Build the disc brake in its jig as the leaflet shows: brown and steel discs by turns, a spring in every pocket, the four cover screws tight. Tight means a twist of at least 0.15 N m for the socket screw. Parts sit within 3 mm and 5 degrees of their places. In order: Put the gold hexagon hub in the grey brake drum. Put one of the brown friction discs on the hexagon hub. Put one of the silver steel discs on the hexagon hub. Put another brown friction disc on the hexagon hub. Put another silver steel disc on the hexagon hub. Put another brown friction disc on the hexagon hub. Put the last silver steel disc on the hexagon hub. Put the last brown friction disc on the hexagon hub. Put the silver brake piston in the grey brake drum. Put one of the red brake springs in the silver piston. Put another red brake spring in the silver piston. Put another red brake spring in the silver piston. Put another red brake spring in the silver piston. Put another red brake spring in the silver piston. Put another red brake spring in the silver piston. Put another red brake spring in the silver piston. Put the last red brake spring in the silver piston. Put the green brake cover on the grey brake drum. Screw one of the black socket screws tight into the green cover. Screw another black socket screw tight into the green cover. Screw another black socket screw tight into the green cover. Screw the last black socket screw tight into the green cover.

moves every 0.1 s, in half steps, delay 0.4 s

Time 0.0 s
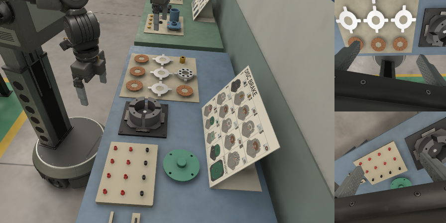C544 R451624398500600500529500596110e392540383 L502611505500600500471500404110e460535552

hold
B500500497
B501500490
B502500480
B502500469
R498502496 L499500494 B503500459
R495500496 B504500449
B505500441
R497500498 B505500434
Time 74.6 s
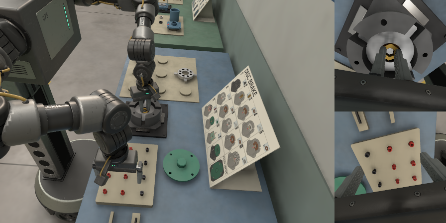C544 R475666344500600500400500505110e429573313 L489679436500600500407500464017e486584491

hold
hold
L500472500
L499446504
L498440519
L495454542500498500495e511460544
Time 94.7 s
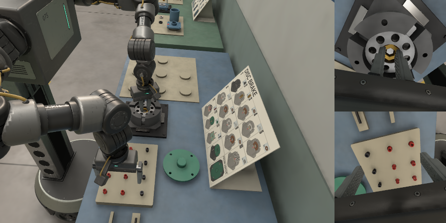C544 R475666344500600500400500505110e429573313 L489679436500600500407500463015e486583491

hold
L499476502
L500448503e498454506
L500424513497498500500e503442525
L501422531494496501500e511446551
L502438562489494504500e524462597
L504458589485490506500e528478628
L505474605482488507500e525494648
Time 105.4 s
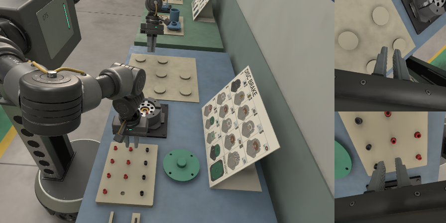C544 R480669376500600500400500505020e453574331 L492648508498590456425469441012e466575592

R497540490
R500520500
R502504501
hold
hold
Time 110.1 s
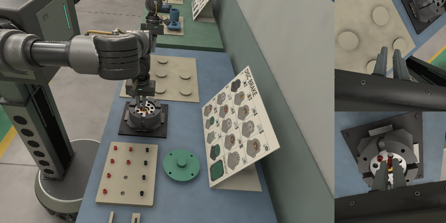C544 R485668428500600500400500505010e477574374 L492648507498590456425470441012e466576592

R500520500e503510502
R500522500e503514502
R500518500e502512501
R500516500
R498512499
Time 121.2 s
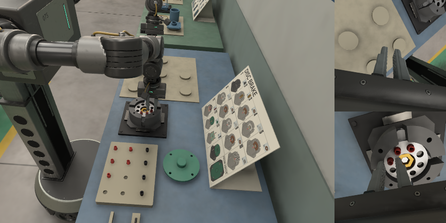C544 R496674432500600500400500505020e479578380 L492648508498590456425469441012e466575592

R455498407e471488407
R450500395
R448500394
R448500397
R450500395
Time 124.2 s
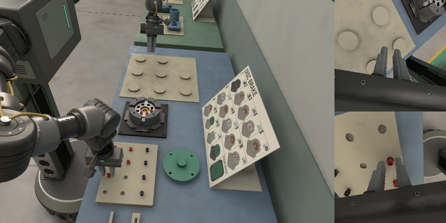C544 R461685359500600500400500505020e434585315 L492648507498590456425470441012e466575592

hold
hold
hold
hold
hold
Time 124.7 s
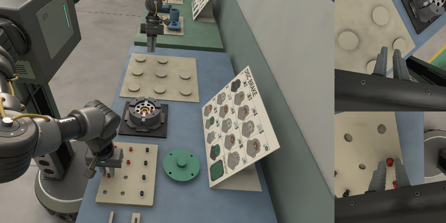C544 R461686360500600500400500505012e434586315 L492648508498590456425470441012e466575592

R500472500500500500495
R499442502
R501412508
R504402521e503438510
R514420554
R522450586
R531480607
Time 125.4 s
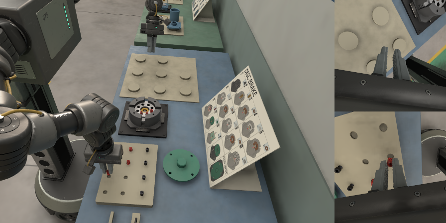C544 R461679360500600500400500505010e433583314 L492648507498590456425469441012e466575592

R531496613
R532500616e596486595
R530500614e588486601
R530498614e579490604
R531500617e572500609
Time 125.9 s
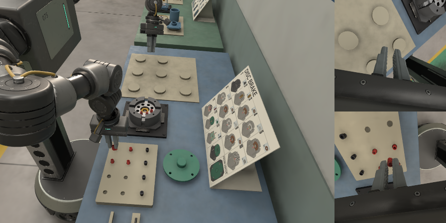C544 R466664378500600499400500505010e444572324 L492648508498590456425470441012e466575592

R532500616e562502606
R531500613e552500609
R530500612e544500607
R528500605e534502603
R520510582
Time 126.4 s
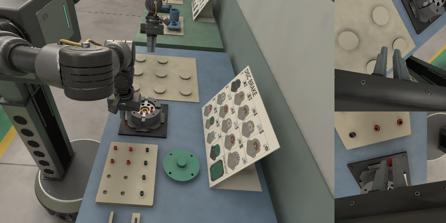C544 R474664407500600500400500505010e466569350 L492648508498590456425470441012e466575592

R512518553
R507518523
R504512505
hold
hold
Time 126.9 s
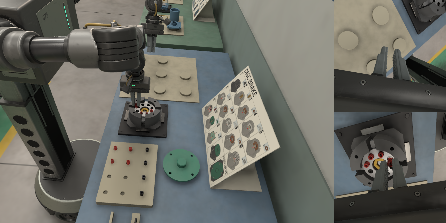C544 R480666431499600499400500505010e477570375 L492648508498590456425469441012e466575592

hold
hold
R498510499
R500520497
R498524499
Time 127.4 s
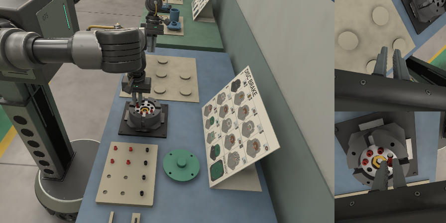C544 R481668433500600500400500505010e478573378 L492648507498590456425470441012e466575592

R500520500
R500516500
R500512500
hold
hold
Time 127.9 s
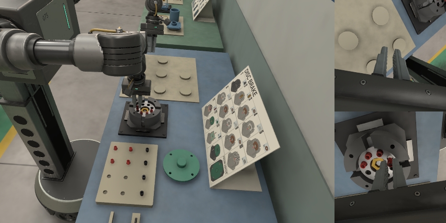C544 R481672433500600500400500505010e478575379 L492648507498590456425470441012e466575592

hold
R500500500500500500510
hold
hold
hold
hold
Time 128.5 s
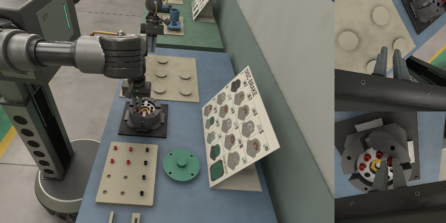C544 R481674433500600500400500505010e478577379 L492648508498590456425469441012e466575592

hold
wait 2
R499482494
R499468482
R497472452
R492488418e476484426
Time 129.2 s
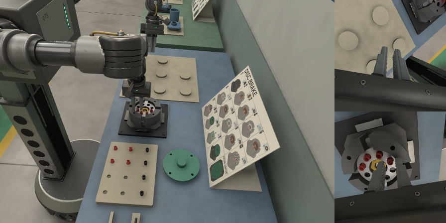C544 R481674433500600500400500505020e478577379 L492648508498590456425469441012e466575592

R490498391e466490400
R491500381e456492390
R490500379
R491500381
R491500381
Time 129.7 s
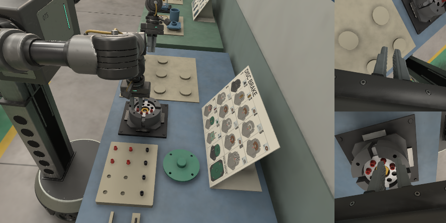C544 R481669425500600500400500505020e476573370 L492648508498590456425469441012e466576592

R489502380
R490510386e431506413
R492522400e440514431
R495540431e463524459
R497552465
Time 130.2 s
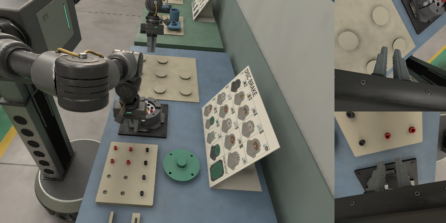C544 R478669395500600500400500505020e462573343 L492648508498590456425469441012e466576592

R500542490
R501520498
hold
R499500502
hold
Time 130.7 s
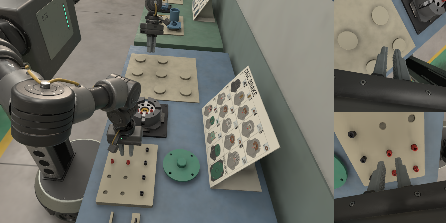C544 R476676374500600500400500505020e450578328 L492648507498590456425470441012e466576592

hold
hold
hold
R500514500
R500528500
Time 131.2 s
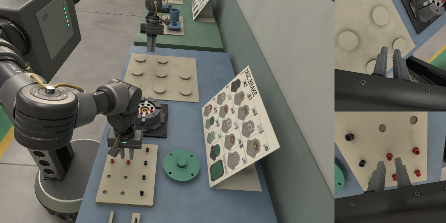C544 R476679374500600500400500505020e451580328 L492648507498590456425470441012e466576592

R503534500
R503530500
R500520500
hold
R500502500
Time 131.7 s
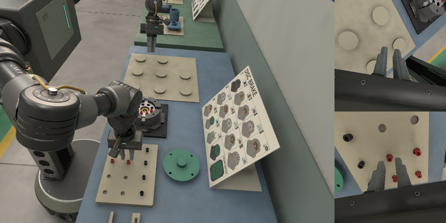C544 R477681374500600500400500505020e451581328 L492648508498590456425470441012e466576592

R500500500
R500500500500500500489
hold
hold
hold
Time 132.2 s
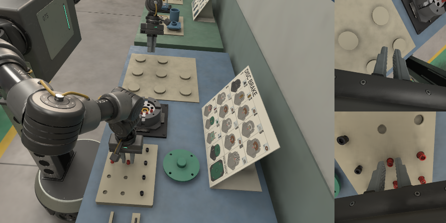C544 R477686374500600500400500505020e452584329 L492648508498590456425470441012e466576592

hold
R500500500500500500497
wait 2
R500476500500500500496
R499448502
R501418506e491442498
R502406514e495434506
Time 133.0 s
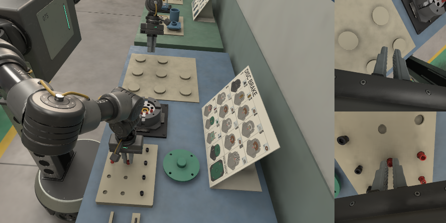C544 R477686374500600500400500505011e452585329 L492648508498590456425469441012e466576592

R512418540e516442528
R520446566e539462551
R529472590e559478571
R532490603e566492581
R532500606e565498589
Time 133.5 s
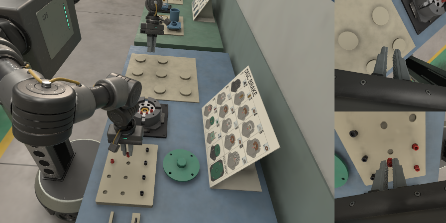C544 R477672375500600500400500505010e450575328 L492648507498590456425470441012e466575592

R532500606e558498588
R530500604e553502594
R531500607e548502598
R532500606
R533500604
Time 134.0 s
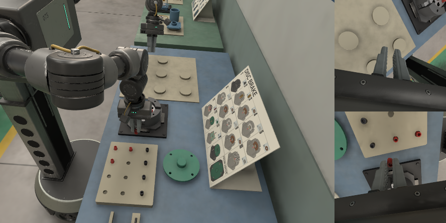C544 R484665396499600500400499505010e464569346 L493648508498590456425469441012e466575592

R530498602
R528500595
R519510570
R513520543
R507520518
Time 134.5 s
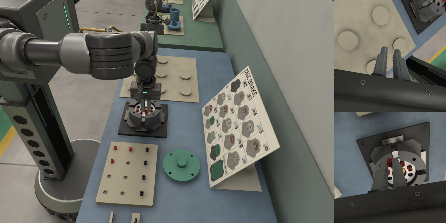C544 R492665423499600500400499505010e475570370 L492648508498590456425470441012e466575592

R503512502
hold
hold
hold
R499510502
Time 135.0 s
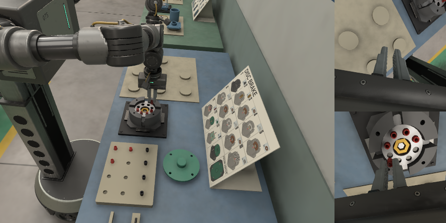C544 R496667439500600500400500505010e479574386 L492648508498590456425469441012e466575592

R500520500e502508504
R500524500
R500520500
R498516499
R498512499
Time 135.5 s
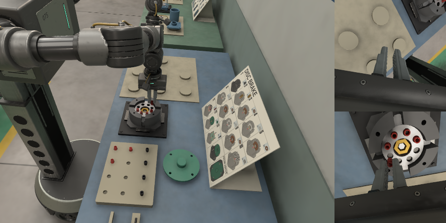C544 R496668439500600500400500505010e479574386 L492648508498590456425469441012e466575592

R500506500
hold
hold
hold
R500500500500500500510
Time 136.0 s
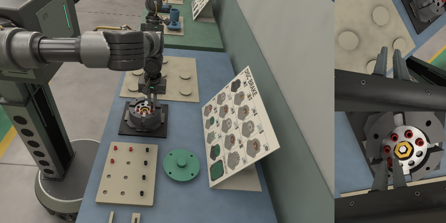C544 R496673438500600500400500505010e480577386 L492648508498590456425469441012e466575592

hold
hold
hold
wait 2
R496482495
R492466484
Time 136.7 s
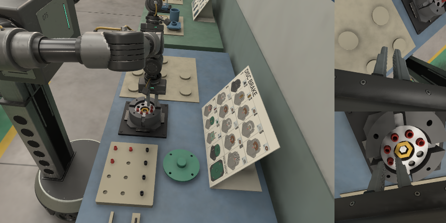C544 R496674439500600500400500505020e480577386 L492648508498590456425469441012e466575592

R476470456
R459488425
R448498404e476492403
R445500394e468490397
R442500392e461492394
R439500392e454496393
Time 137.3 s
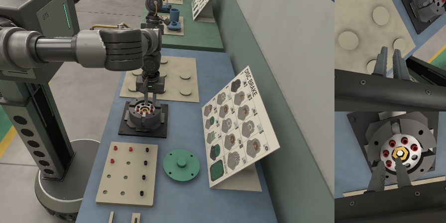C544 R493669433500600500400500505020e479574382 L492648508498590456425469441012e466575592

R441500393e447498396
R441500393e440500398
R441500393e432500399
R442502395e423504400
R446510400e420512408
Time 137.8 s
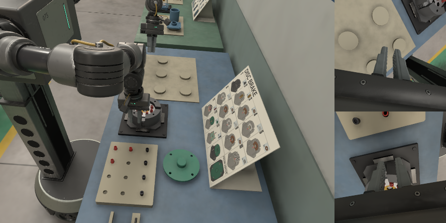C544 R479669407500600500400500505020e470572356 L492648508498590456425469441012e466575592

R451522409e424522421
R465542437
R482552468
R496542489
R501520498
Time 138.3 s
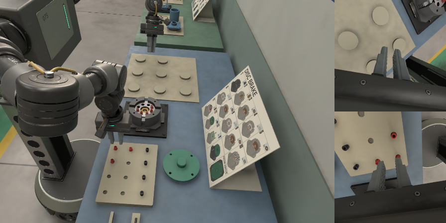C544 R465670381500600500400500505020e452573331 L492648507498590456425469441012e466576592

hold
hold
hold
hold
hold
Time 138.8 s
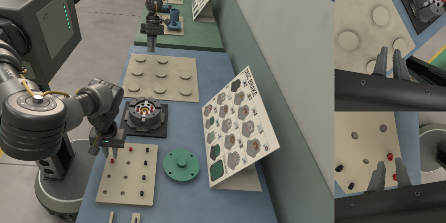C544 R462679374499600500400499504020e446581323 L493648508498590456425469441012e466575592

R502514501
R502528501
R499534502
R500530500
R500520500
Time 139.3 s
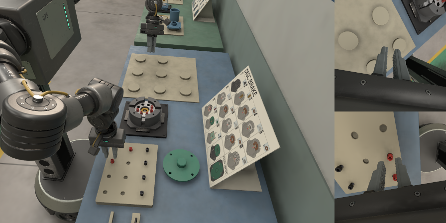C544 R462679374500600500400500505020e446581324 L492648507498590456425469441012e466575592

R500510500
hold
hold
R500500500500500500488
hold
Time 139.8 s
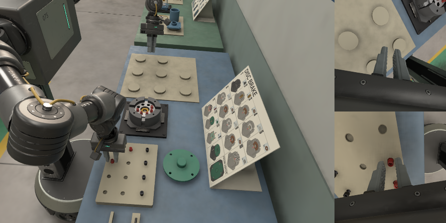C544 R462686375500600500400500505020e447586324 L492648507498590456425470441012e466575592

hold
hold
hold
hold
R500474500500500500495
R500448500
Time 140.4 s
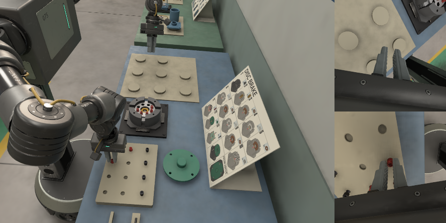C544 R462686375500600500400500505011e447586324 L492648508498590456425470441012e466575592

R501418506e493436499
R502408514500500500500
R512418540
R519444567
R529470590
R532490603e579482594
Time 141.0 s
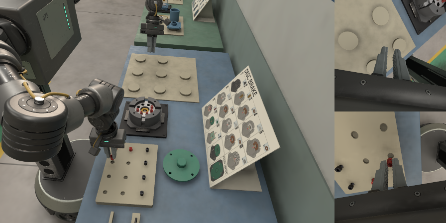C544 R462677375500600500400500505010e446580324 L492648507498590456425469441012e466575592

R532500606e575490599
R531500607e568494601
R530500604e558496601
R530500604
R532500606
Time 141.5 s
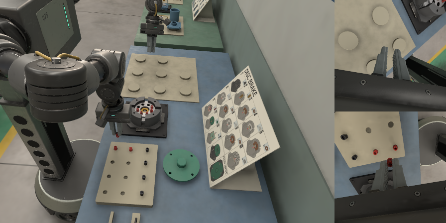C544 R467664392500600500400500505010e458569338 L492648508498590456425470441012e466575592

R532500606
R532500603
R529500593
R522508570
R511520544
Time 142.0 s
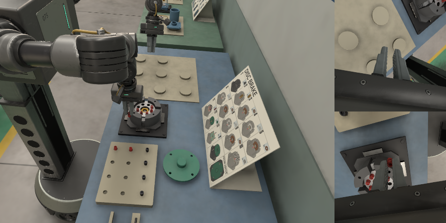C544 R475665418500600500400500505010e473568364 L492648507498590456425470441012e466575592

R505520519
R502512504
R501504498
hold
hold
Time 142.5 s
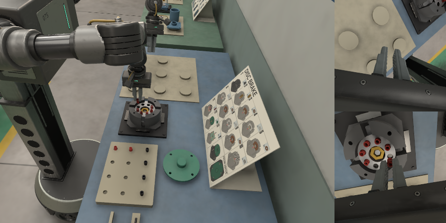C544 R481666439500600500400500505010e478571384 L492648508498590456425469441012e466575592

R500510500e501500506
R498520499
R498524499
R498520499
R500514500
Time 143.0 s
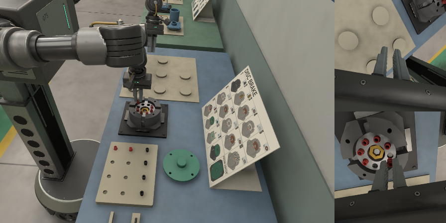C544 R481668439500600500400500505010e479573384 L492648508498590456425470441012e466575592

R500512500
hold
hold
hold
R500500500500500500510
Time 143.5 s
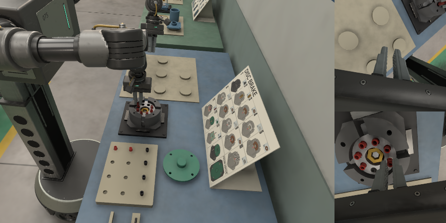C544 R481673439500600500400500505010e479575385 L492648508498590456425469441012e466575592

hold
hold
hold
hold
hold
R500482497
